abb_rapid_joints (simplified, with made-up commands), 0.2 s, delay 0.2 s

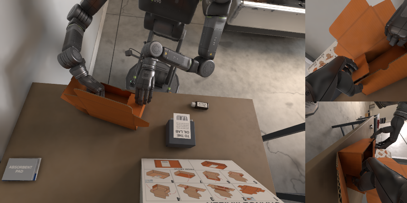R joints 43 35 -36 85 78 -60 -100, 585 -167 841, 67 11 -73, -25 97 -9, 0, tips 16 41 123, 20 55 126, 4 50 123, -12 47 120, -27 51 109. L joints 38 12 -57 111 -19 -93 57, 502 29 881, 40 10 -91, -91 -7 -41, 46, tips 14 -18 124, 21 -78 125, 4 -80 125, -12 -73 121, -28 -75 109. Torso joints 275. Base. Camera 822 118 1570, -42 -4 -90, -31 95 10
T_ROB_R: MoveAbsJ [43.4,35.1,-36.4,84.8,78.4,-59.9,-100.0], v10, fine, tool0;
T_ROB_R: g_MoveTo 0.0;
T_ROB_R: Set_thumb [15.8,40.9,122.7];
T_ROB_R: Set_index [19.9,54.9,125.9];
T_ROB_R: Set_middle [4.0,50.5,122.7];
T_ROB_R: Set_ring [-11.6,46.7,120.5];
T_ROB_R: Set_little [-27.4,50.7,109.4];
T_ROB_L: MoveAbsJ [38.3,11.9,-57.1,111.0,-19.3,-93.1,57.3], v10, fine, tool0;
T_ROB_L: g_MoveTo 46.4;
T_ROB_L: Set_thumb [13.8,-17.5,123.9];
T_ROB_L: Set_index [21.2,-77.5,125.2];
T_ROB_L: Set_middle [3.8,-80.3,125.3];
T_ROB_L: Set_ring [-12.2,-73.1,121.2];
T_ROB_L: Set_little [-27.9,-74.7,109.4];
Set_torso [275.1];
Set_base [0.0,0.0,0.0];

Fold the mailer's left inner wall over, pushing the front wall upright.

T_ROB_R: MoveAbsJ [43.2,34.7,-36.9,83.8,78.5,-60.2,-100.6], v40, fine, tool0;
T_ROB_R: Set_thumb [18.2,64.4,111.9];
T_ROB_R: Set_index [19.6,37.8,118.6];
T_ROB_R: Set_middle [4.3,47.2,121.0];
T_ROB_R: Set_ring [-11.6,46.6,120.4];
T_ROB_R: Set_little [-27.5,50.7,109.4];
T_ROB_L: MoveAbsJ [38.1,11.9,-56.9,110.4,-18.7,-92.9,57.3], v20, fine, tool0;
T_ROB_L: g_MoveTo 43.6;
T_ROB_L: Set_thumb [14.8,-17.4,124.1];
T_ROB_L: Set_index [21.2,-78.1,125.2];
T_ROB_L: Set_middle [3.7,-75.6,125.5];
T_ROB_L: Set_ring [-12.2,-73.0,121.2];
T_ROB_L: Set_little [-28.0,-74.5,109.4];
Set_base [-0.8,-0.3,0.0];
